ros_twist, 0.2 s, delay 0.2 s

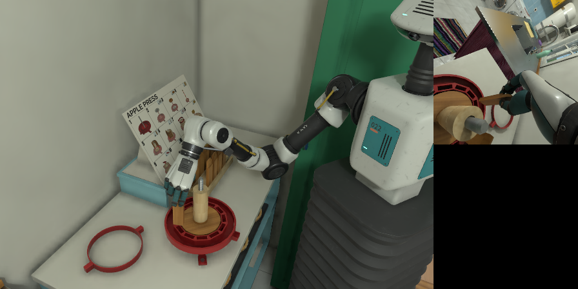R 524 -280 1053, 20 -15 -97, 61 79 0, 6, tips 14 36 124, 23 57 126, 6 58 125, -9 40 61, -19 36 57. Base. Camera 769 409 1727, -39 -74 -55, -89 45 3

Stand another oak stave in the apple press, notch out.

twist: {linear: {x: 0.000, y: -0.058, z: -0.017}, angular: {x: -0.02, y: 0.02, z: -1.29}}
gripper: {position: 0.000}
thumb: {thumb_x: 0.000, thumb_y: 0.000, thumb_z: 0.000}
index: {index_x: 0.000, index_y: 0.000, index_z: 0.000}
middle: {middle_x: 0.000, middle_y: 0.000, middle_z: 0.000}
ring: {ring_x: 0.000, ring_y: 0.000, ring_z: 0.000}
little: {little_x: 0.000, little_y: 0.000, little_z: 0.000}
cmd_vel: {linear: {x: 0.000, y: 0.000}, angular: {z: 0.00}}
